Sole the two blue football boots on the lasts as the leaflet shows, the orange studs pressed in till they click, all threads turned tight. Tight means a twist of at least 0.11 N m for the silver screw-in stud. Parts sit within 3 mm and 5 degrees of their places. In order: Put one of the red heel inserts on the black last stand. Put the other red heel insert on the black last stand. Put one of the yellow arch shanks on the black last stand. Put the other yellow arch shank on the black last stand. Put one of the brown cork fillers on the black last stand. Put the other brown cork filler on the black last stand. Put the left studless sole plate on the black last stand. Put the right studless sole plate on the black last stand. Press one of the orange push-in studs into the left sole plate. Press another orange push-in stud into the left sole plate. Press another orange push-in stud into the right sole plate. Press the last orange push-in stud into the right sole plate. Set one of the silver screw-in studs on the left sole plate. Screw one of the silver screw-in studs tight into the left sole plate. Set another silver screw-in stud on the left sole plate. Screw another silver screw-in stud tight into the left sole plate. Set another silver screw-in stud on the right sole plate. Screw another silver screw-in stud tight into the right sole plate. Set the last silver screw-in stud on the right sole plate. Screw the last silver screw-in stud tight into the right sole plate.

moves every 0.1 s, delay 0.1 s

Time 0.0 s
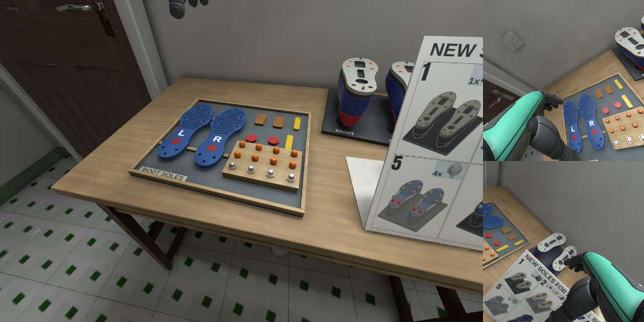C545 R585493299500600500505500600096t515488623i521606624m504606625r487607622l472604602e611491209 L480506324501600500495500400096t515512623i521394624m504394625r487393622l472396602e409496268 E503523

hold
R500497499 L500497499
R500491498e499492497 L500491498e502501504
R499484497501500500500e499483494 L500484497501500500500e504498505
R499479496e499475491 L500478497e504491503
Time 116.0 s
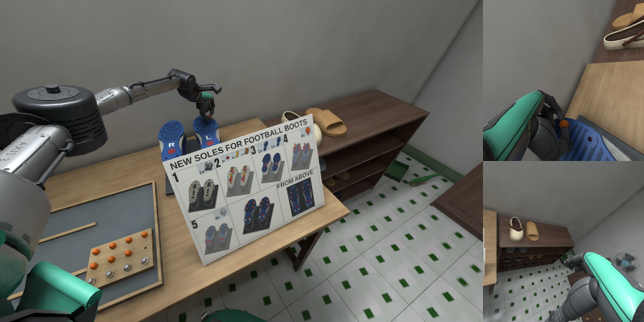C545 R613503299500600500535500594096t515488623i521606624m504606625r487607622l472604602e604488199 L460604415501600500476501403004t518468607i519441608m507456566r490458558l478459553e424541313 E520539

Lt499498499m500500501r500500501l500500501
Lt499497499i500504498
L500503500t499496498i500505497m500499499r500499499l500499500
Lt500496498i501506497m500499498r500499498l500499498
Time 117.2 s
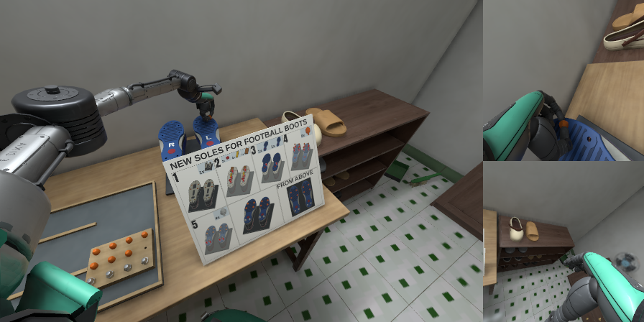C545 R613503299500600500535500594096t515488623i521606624m504606625r487607622l472604602e604488199 L460604415501600501476501403004t517467607i518441608m507455563r490457556l478458552e423541313 E520539

hold
hold
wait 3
L499501500t501490495i502512493m500500501r500501500
L499503499t502483491i504518488
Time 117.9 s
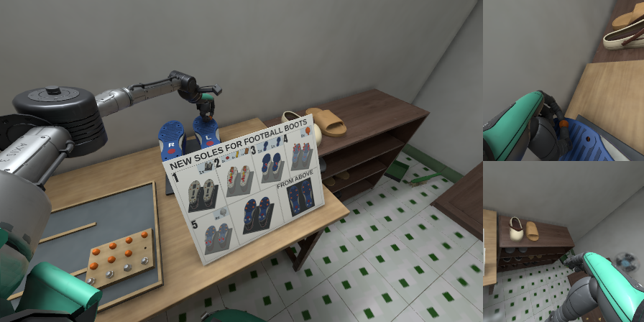C545 R613503299500600500535500594096t515488623i521606624m504606625r487607622l472604602e604488199 L460605415501600501476501403004t517467607i518441608m507455563r490457556l478458552e423542313 E520539

L499505499t502482490i504518487
L499507499t502486493i503515490m500499499r499499499l500500499
L500509499t502487494i503514491
L500512500t502485493i503516490
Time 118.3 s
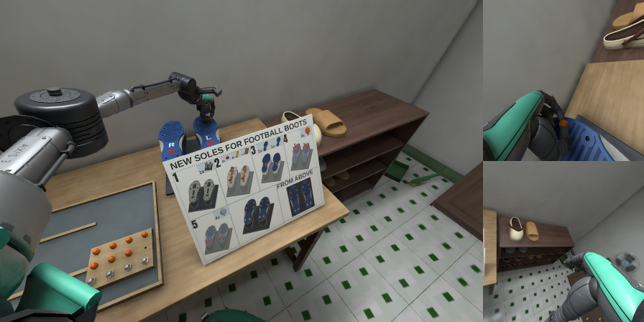C545 R613503299500600500535500594096t515488623i521606624m504606625r487607622l472604602e604489199 L460605415501600501477502403004t517467606i519441608m507455563r490457556l478458551e423542314 E520539

L500513500t502483491i502518488
L499514500t503481490i504520487
Lt504480489i505520486
Lt503481489i503519488
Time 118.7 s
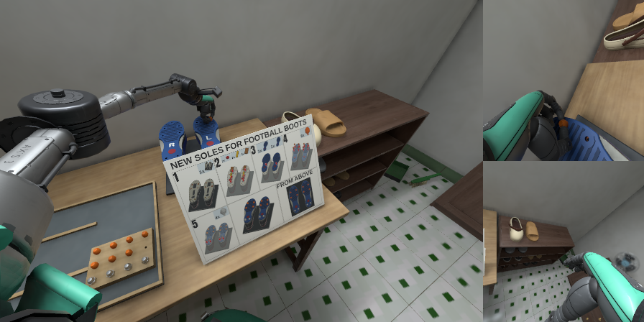C545 R613503299500600500535500594096t515488623i521606624m504606625r487607622l472604602e604489200 L460606416502600502477502403004t517467606i519441607m507454563r490457556l478458551e424543314 E520539

L499509499t503483491i503518490
L499505500t503484492i503517491
L499501500i503516491
L500498499t502485492
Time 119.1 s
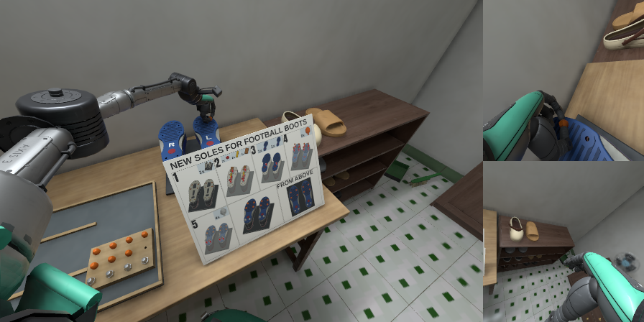C545 R613503299500600500535500594096t515488623i521606624m504606625r487607622l472604602e604489199 L460606415501600501477501403004t517467606i519441608m507454563r490457556l478458551e424543313 E520539

L499497499t502486492i502515491
L499496500t503488494i503513493
hold
hold
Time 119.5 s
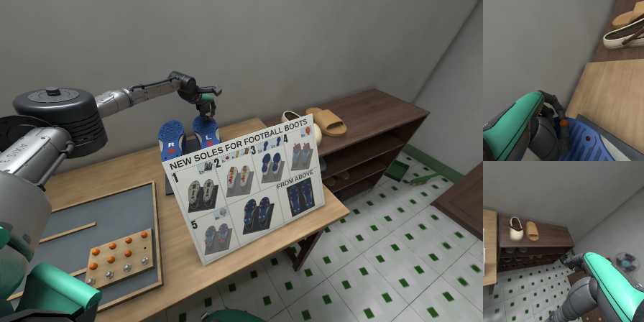C545 R613503299500600500535500594096t515488623i521606624m504606625r487607622l472604602e604488198 L460605414501600500477501403004t518467607i522441608m507454563r490457556l478458551e423542313 E520539

Lt500490494i497511493
Li496510493
Lt501493496i498509494
Lt502498499i504503499
